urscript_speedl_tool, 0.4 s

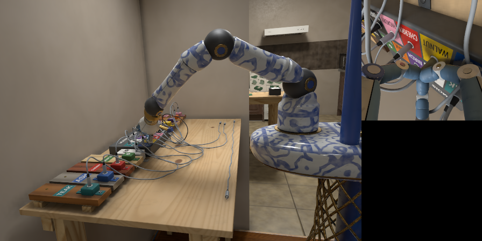R -176 322 1118, -26 65 72, -71 38 -60, 1, tips 0 -9 133, 5 3 129, -8 6 133. Base. Camera 395, -1 23 97, 100 6 0

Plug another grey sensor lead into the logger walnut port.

speedl(in_tool([0.014, 0.009, 0.012, 0.00, 0.00, 0.00]), a=5)
rq_move(255)
set_thumb([0.000, 0.000, 0.000])
set_index([0.000, 0.000, 0.000])
set_middle([0.000, 0.000, 0.000])
set_base([0.000, 0.000, 0.000])
